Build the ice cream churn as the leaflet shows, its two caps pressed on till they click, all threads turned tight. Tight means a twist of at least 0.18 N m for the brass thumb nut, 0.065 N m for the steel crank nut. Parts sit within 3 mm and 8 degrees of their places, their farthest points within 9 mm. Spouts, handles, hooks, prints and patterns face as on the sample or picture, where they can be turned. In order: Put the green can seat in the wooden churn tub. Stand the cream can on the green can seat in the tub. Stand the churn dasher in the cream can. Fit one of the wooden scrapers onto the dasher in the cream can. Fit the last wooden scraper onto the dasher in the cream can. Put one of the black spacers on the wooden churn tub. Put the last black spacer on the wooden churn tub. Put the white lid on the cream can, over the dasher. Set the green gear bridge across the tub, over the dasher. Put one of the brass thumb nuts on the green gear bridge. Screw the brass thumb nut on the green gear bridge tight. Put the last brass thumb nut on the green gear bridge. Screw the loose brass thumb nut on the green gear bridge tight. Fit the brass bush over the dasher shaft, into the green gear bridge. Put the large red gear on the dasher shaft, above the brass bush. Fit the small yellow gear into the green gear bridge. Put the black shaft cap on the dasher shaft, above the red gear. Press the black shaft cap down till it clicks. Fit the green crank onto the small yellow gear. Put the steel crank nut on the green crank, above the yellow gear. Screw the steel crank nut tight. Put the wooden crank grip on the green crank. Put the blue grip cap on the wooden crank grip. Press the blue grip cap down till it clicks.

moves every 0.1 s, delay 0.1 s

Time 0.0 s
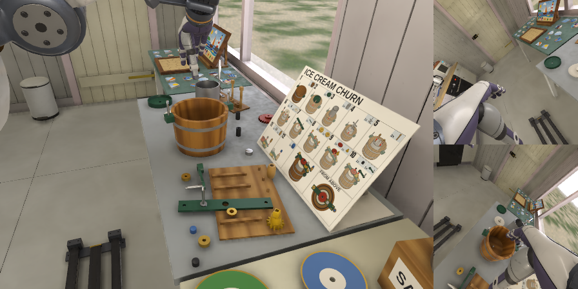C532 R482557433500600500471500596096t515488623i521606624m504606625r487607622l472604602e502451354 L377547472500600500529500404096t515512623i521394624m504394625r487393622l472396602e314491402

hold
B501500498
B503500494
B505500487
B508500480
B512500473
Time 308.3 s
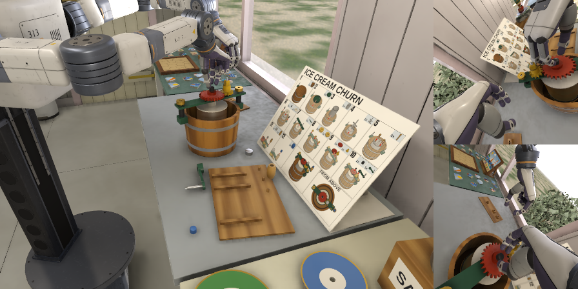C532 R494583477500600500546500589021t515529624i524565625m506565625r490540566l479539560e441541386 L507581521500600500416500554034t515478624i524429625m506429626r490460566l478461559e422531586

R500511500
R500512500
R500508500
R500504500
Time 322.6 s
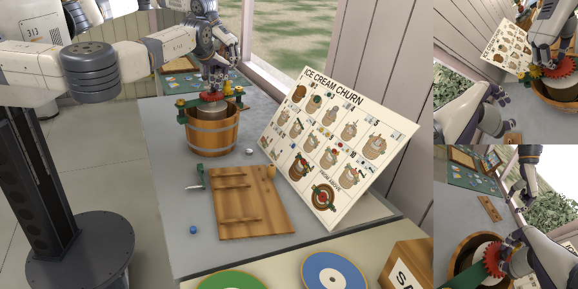C532 R494587477502600503547497588018t514530624i524563625m506563625r490542557l478541552e440544385 L507581521500600500416500554034t515478624i524429625m506429626r490460566l478461559e422530586

R499484501
R499493500t500505500i500495500m500495500
Rt500505500i500494500m500495500
Rt500504500i500495500m500495500
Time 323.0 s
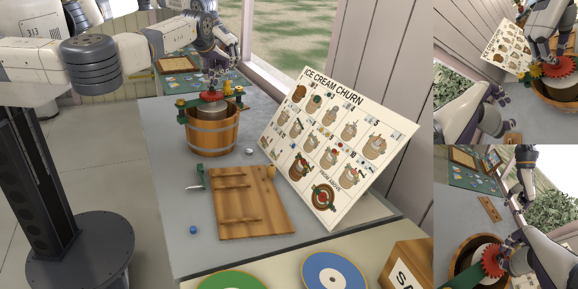C532 R494583477500600500547500589008t515535624i524558626m506558625r490540566l479539559e441541386 L506581521500600500416500554034t515478624i524429625m506429626r490460566l478461559e422530586

Rt500505500i500494500m500495500
Rt500505500i500495500m500496500
R500503500t500502500i499498500m500499500
R500505500t501512496i498493497m500494497r500500499l500500499
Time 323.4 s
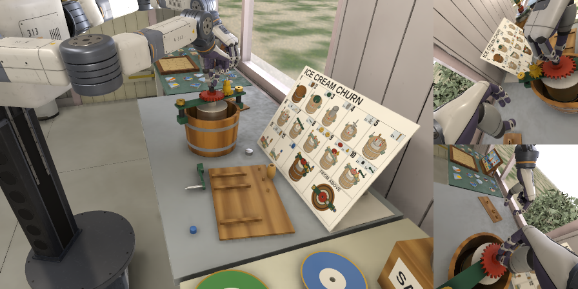C532 R494583477500600500547500588000t515541625i524552626m506552626r490540566l479539560e441541386 L507581521500600500416500554034t515478624i524429625m506429626r490460566l478461559e422530586

R501506500t503525489i496487494m499488493r500500497l500500497
R500506500t506539477i495482490m498481489
R500507500t507540476i495482490m499483489r500500497l501500497
R500509499t508540474i494480489m499483489r500500497l501501498
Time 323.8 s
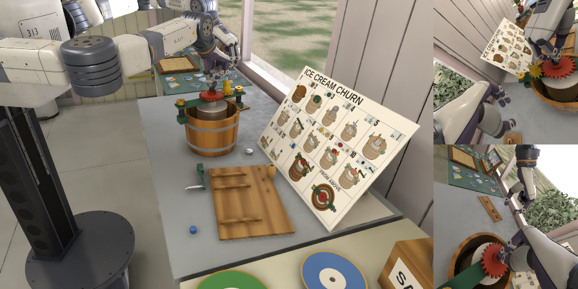C532 R494584477500600501547499589000t514545623i523548625m505547623r490540563l479539557e441541386 L506581521500600500416500554034t515478624i524429625m506429626r490460566l478461559e422530586

R502511499t506534479i495482490m499486491l501501498
R502512500t505529483i495484492m499488492r500500497l500500498
R502514500t504525487i496487493m499490494r500501497l500500498
R502516500t503520491i497489495m499493496r500501498l500501498
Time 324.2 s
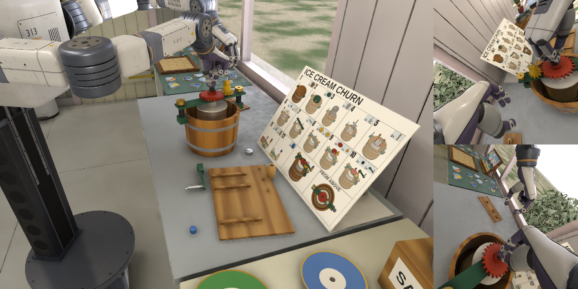C532 R494584477501600501547499588000t515546623i524548625m506547623r490540560l479540554e440542386 L506581520500600500416500554034t515478624i524429625m506429626r490460566l478461559e422530586

Rt502514494i497492497m500495498r500502499l500501500
Rt501509497i498494498m501498500r500501501l500500501
Rt501502500i498497499m502500501r500500502l500499502
Rr500499503l500499502
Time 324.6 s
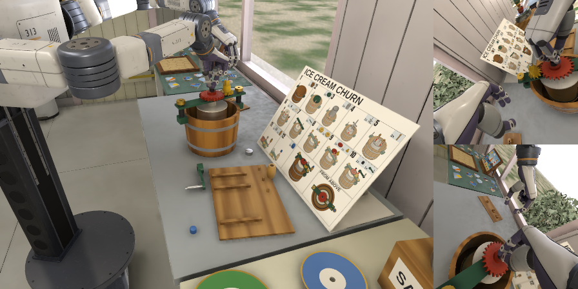C532 R494584477501600501547499588000t516546623i524550626m506547623r490542559l479541554e440542386 L506581520501600500416500554034t515478624i524429625m506429626r490460566l478461559e422530586

Rl500499502
R501509502t500504498r500500502
R501500502l501500501
R501491502e500491501 Le500500500
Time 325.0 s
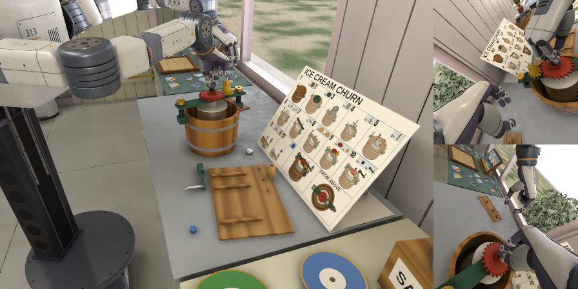C532 R494584477501600501547499588000t516545623i525550626m506546623r490541562l478539556e441542386 L506581520500600500416500554034t515478624i524429625m506429626r490460566l478461559e422530586

R501483501t500504499
R500478500i498497499
R499479499i498496498m500499499
R499485500i498496498
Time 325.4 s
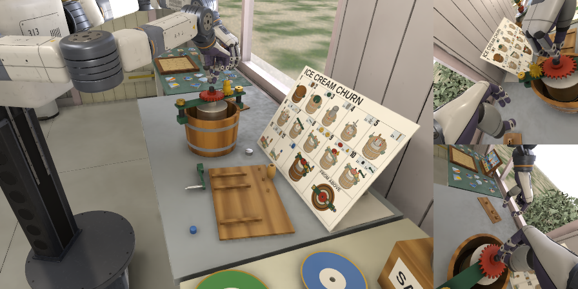C532 R494578477500600500547500588000t516545623i524551626m506548624r490541562l479540556e441538387 L507581521500600500416500554034t515478624i524429625m506429626r490460566l478461559e422530586

R501492500t500505498
Rt500509497i498494498m500497499
Rt500510496i498493497m500496498
Ri498492497r499500499
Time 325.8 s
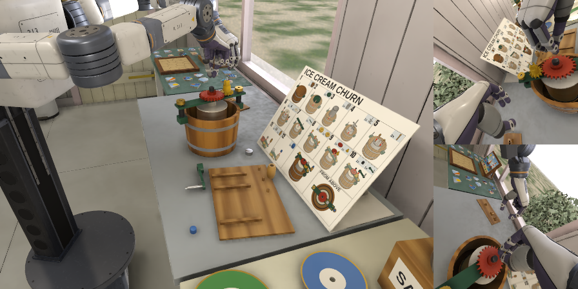C532 R494575477500600500547500589000t516546623i524552626m506548624r490541562l479540556e441537387 L507581521500600500416500554034t515478624i524429625m506429626r490460566l478461559e422530586

Rt500501499i499497499m499501500r499500497l500500498
Rt500498500i499498500m499502501
Rt500499500r500500499
R500502500t500500499
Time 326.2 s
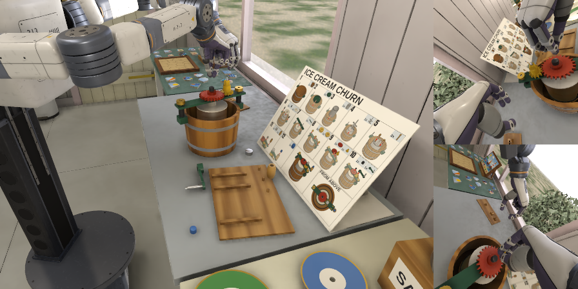C532 R494575477500600500547500588000t516545623i525552626m505548624r490541560l479540555e441537387 L507581521500600500416500554034t515478624i524429625m506429626r490460566l478461559e422530586

R500509501500499500500
R500517501
R500520501
R500517501i500498499
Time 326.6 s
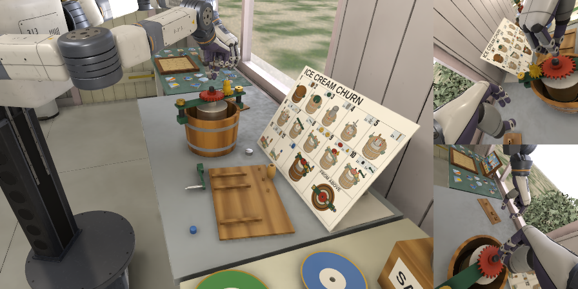C532 R494579477500600500546500589000t516544623i524551626m505549625r490541560l479540555e441540387 L506581521500600500416500554034t515478624i524429625m506429626r490460566l478461559e422530586

R500511500
R500508500l500501500
R500506500
R500505500
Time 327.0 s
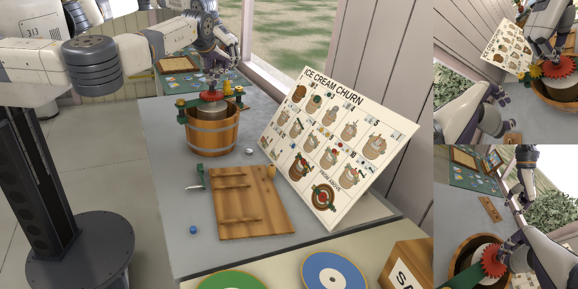C532 R494583478500600500546500589000t516544622i525551626m505548625r490541560l478540555e441542387 L507581521500600500416500554034t515478624i524429625m506429626r490460566l478461559e422530586

R500506500
R500508500t500504499i498496499m499500500r500500501l501499501
R500510500m500499500r500500502
R500512500i498495498l501499502
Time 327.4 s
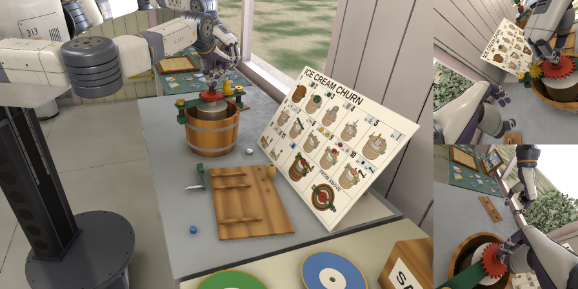C532 R494584477501600501546499589000t516545622i525551626m505548624r490541561l479540555e441542387 L506581521500600500416500554034t515478624i524429625m506429626r490460566l478461559e422530586

R501514500e501501501
R501516501t500504499r500500501l500500501e500503501 Le500502500
R501517501m501500500
R501519501
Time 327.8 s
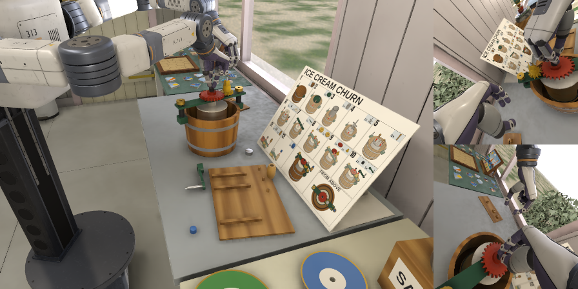C532 R494584477501600501546499589000t516544622i524551626m505547624r490541563l479539557e441541386 L506581520500600500416500554034t515478624i524429625m506429626r490460566l478461559e422531586

R501521501i498495498
R501523501
hold
hold
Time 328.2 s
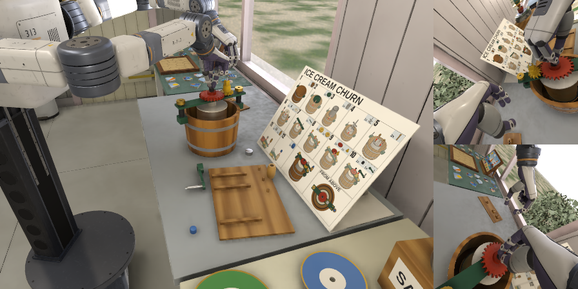C532 R494584477502600501546498589000t516544623i524551626m506547623r490541563l479539557e441542386 L506581520501600500416500554034t515478624i524429625m506429626r490460566l478461559e422531586

R502509502
R502497502
R502489502
R500485501
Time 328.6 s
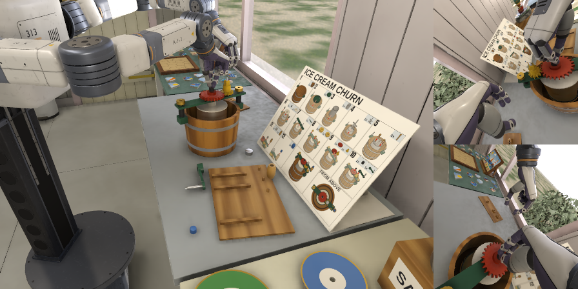C532 R494584477501600500546499589000t516545623i524551626m506547624r490541563l479539557e441541387 L506581521500600500416500554034t515478624i524429625m506429626r490460566l478461559e422531586

R498483500t500505499i498495498m500499499
R498485499t500507499m500498499
R500491500t500508498i498494498r500500499
Rt500508497i498493497m500497498l500500499
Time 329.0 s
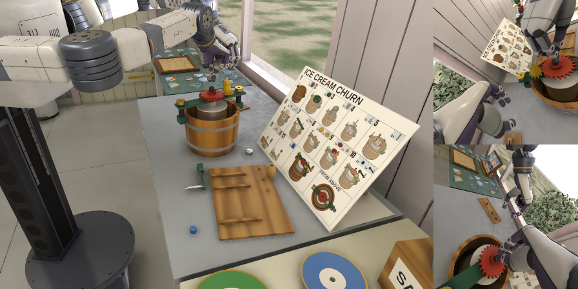C532 R494578478500600500546500589000t516545623i524552626m506548624r490541563l479539557e441539387 L506581521500600500416500554034t515478624i524429625m506429626r490460566l478461559e422531586

Rt500506498m500498499
Rt500506497m499497498
Rt499506498i498493498m499498499r500501498l501501498
Rt499499499i499496499m500501500r500500497
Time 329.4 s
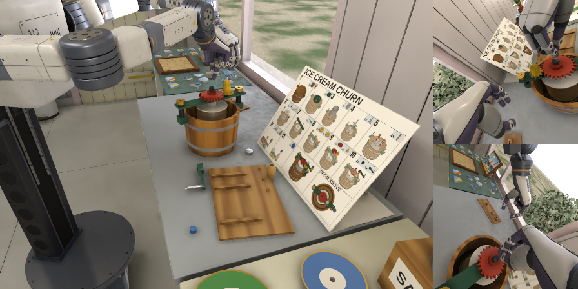C532 R494577478500600500546500589000t516546623i524552626m506548624r490541562l478539556e441538387 L507581521500600500416500554034t515478624i524429625m506429626r490460566l478461559e422531586

Rt499498500i500497499m500502501r500500498
Rt499493500i500503500m500507501r500500501l500499501
Rt499486501i501510500m500514501r500500502l500500503
Rt499483501i500513500m500516501l500500503
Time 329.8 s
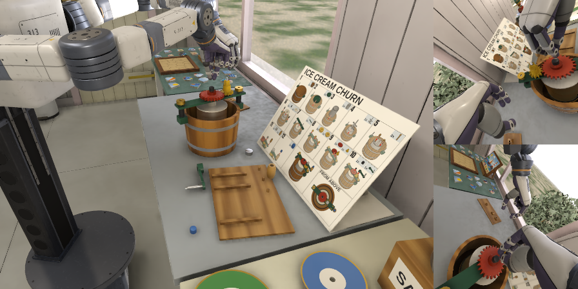C532 R494577478500600500546500589000t516542623i525554626m506552625r490541561l479540555e441538387 L507581521500600500416500554034t515478624i524429625m506429626r490460566l478461559e422531586

Rr500500502l500500503
Rr500500502
Rr500500502
Rt500500501i499500500m501500500r500500502l500500501
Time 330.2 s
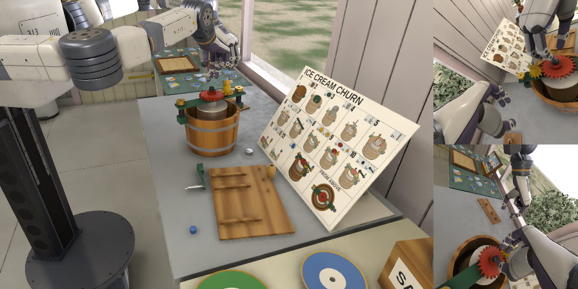C532 R494577478500600500546500589023t515528624i525566626m506566625r490541564l478540558e441538387 L507581521500600500416500554034t515478624i524429625m506429626r490460566l478461559e422531586

R500503499501500500500r500500502
R500511498504500499500i499500499
R500518498505500498500t500501500e497513488
R500520498504500498500e498512491
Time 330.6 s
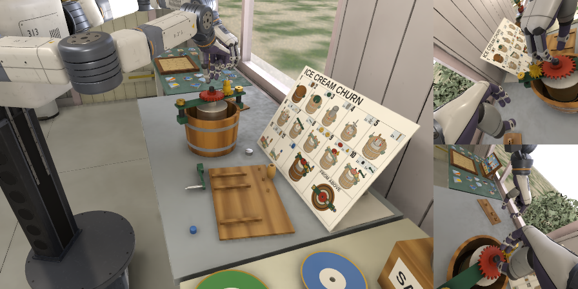C532 R494581477501600504546496589023t515528625i524565625m507566625r490541565l478540559e440541385 L507581521500600500416500554034t515478624i524429625m506429626r490460566l478461559e422531586

R499517499
R499514500
R500510500
R500505500
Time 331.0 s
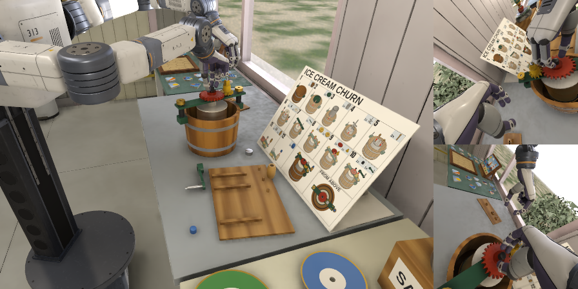C532 R494586477502600506546494589023t515528625i524565625m507566625r490541565l478540559e440544383 L507581521500600500416500554034t515478624i524429625m506429626r490460566l478461559e422530586

hold
R500500500t500504500i500498500m500496500
Rt500506500i500496500m500495500
Rm500495500
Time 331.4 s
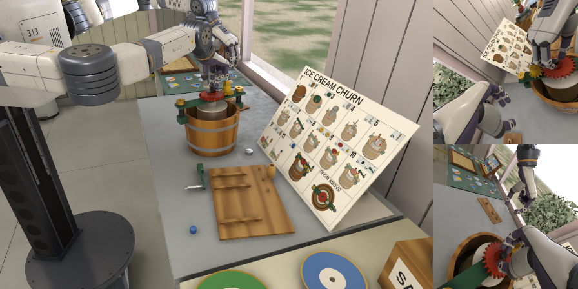C532 R494587477502600505546494589017t515531625i524564625m507562625r490541565l478540559e440544383 L507581521500600500416500554034t515478624i524429625m506429626r490460566l478461559e422530586

Rt500505500i500496500m500495500
Rt500505500i500496501m500494500
Rt500500499i500496500m500500499
Rt500504499i500499500m500498499
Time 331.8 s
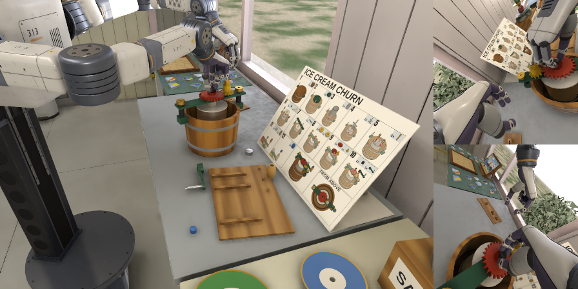C532 R494586477502600506546494589012t515533625i524560626m507559626r490541565l478540559e440544384 L507581521500600500416500554034t515478624i524429625m506429626r490460566l478461559e422530586

Rt500509497i500499499m499496498r500500499l501500499
Rt500507498i500500499m499496499r500500497l501500498
R500499500i499499499
R500497500i499498499r500500497l500500498
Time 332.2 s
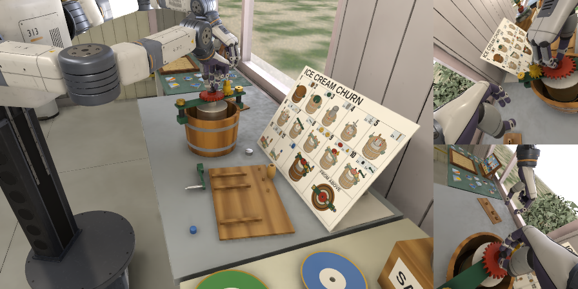C532 R494587477502600505546494589011t515535624i524561625m506560626r490541564l479540558e440544384 L507581521500600500416500554034t515478624i524429625m506429626r490460566l478461559e422530586

R500492500l500500498
R500489500
R500485500
R500482500
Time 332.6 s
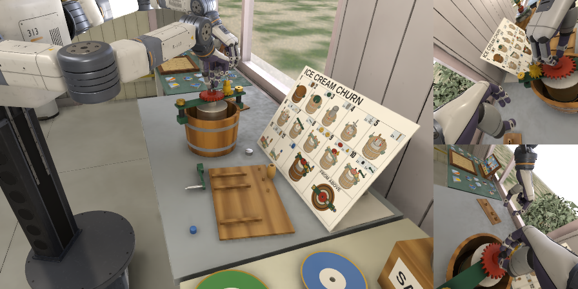C532 R494583477502600505546494589011t515535624i523561625m506559626r490541561l479540556e440543384 L507581521500600500416500554034t515478624i524429625m506429626r490460566l478461559e422530586

R500485500
hold
hold
hold
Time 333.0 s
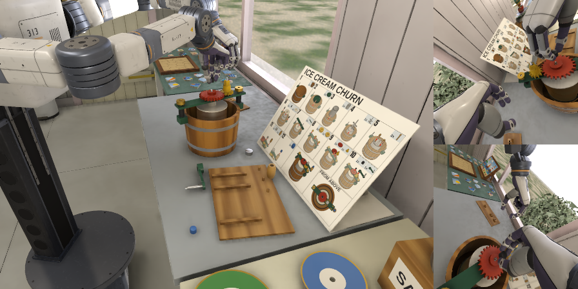C532 R494579477502600505546494589011t515535624i523561625m506559626r490541561l479540556e440541384 L507581521500600500416500554034t515478624i524429625m506429626r490460566l478461559e422530586

R500502500500500499500
R500504500
R500507500501500499500
R500509500
R500511500
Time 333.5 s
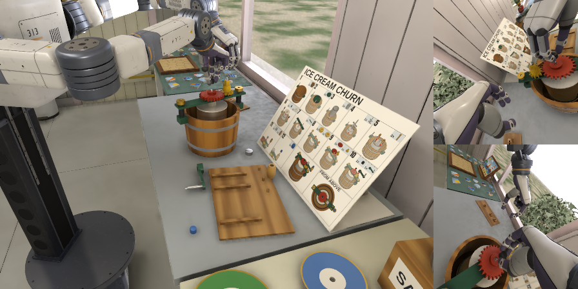C532 R494581477503600506546493589011t515535624i523561625m506559626r490541561l479540556e440542383 L507581521500600500416500554034t515478624i524429625m506429626r490460566l478461559e422530586

R500510500
R500507500
hold
hold
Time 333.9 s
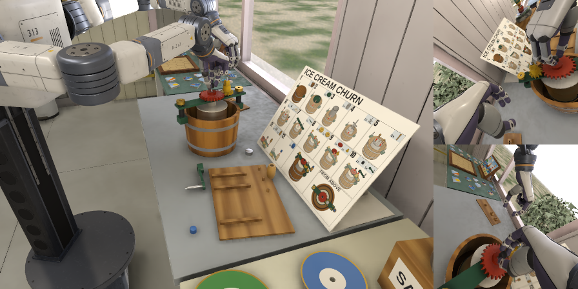C532 R494584477503600506546493589011t515535624i523561625m506559626r490541561l479540556e440544383 L507581521500600500416500554034t515478624i524429625m506429626r490460566l478461559e422530586

hold
R501500500500501499500
R501501500t499504499r500501499
R500503500e500496499
R500505500e499498498
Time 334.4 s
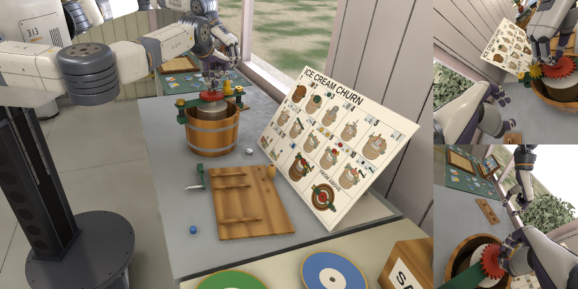C532 R495584477504600506546492588011t515534624i523561625m506559626r490541561l479540555e440544383 L507581521500600500416500554034t515478624i524429625m506429626r490460566l478461559e422530586

R500506500
R500506500
hold
Rt500505499l500501499
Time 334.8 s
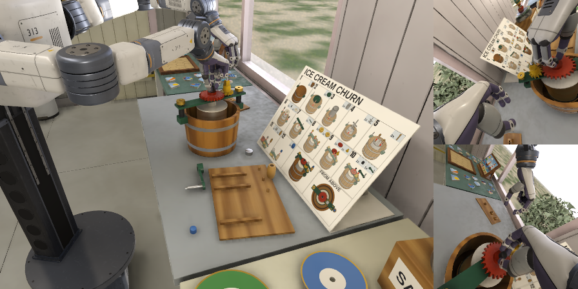C532 R495586477504600506546492588011t515534624i523561625m506559626r490541561l479540555e440544383 L507581521500600500416500554034t515478624i524429625m506429626r490460566l478461559e422530586

R500500500
Rt500506499
Ri500497499
Rr499500499
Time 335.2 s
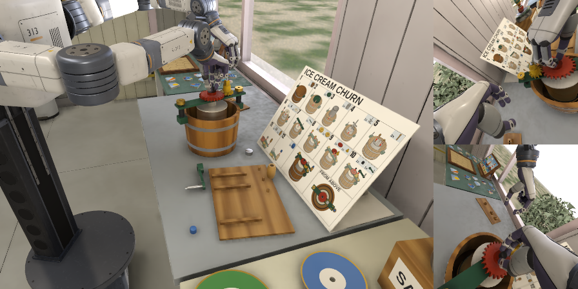C532 R495587477504600506546492588011t515534625i524560625m506559626r490541560l478541555e440544383 L507581521500600500416500554034t515478624i524429625m506429626r490460566l478461559e422530586

R500501500
R500502500
hold
hold
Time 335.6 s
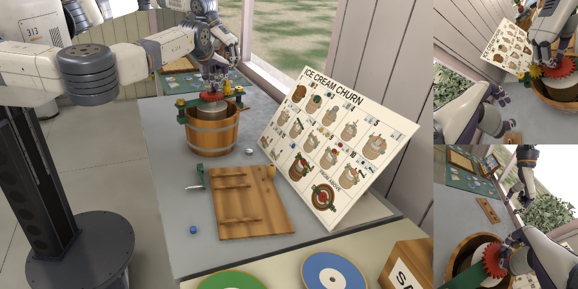C532 R495587477504600506546492588010t515534625i524560625m506559626r490541560l478541554e440544383 L507581521500600500416500554034t515478624i524429625m506429626r490460566l478461559e422530586

hold
Rt500503499i500499500m500498499
R500500500t500499500i500499500m500499500
Rt500498500i500502500m500502500
Rt500496500i500504500m500504500
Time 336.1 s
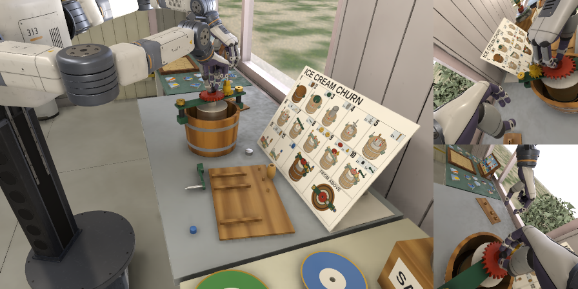C532 R495587477504600506546492588011t515534625i524560625m506559626r490541560l478541554e440544383 L506581521500600500416500554034t515478624i524429625m506429626r490460566l478461559e422530586

Rt500493500i500507500m500507500r500500502l500500501
Rt500495499i500505500l501499503
Ri500501500m500502499r500501503l501498503
Rt501500499r500500502l501499503
